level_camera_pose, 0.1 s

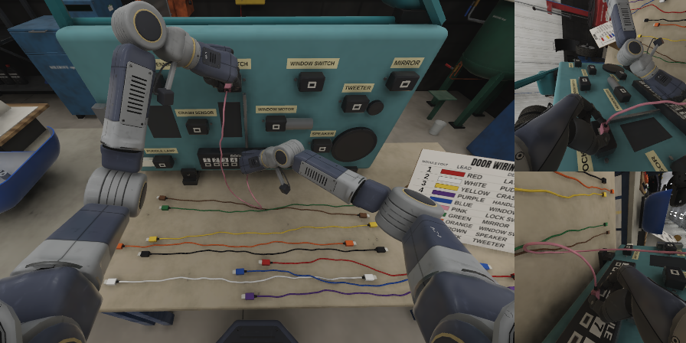R -21 574 539, -1 71 70, -97 15 -16, 0, tips 28 42 121, 15 69 127, 7 45 63, -10 43 56, -22 42 51. L -80 262 537, 2 73 69, -100 -1 4, 9, tips 15 -31 124, 17 -64 126, 7 -45 62, -10 -43 56, -22 -41 51. Base. Head 0 48. Camera 711, 0 75 67, 100 0 0
R495644385499571570403515484000t500500500i500500500m500500500r500500500l500500500 L480566384502573569400499504009t500500500i500500500m500500500r500500500l500500500 B500500500 E500500

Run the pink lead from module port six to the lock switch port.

R495642382499571571402515485000 L480564382502573569400499504010t500502500i499499500m500501504r500501502l500501502 E501500
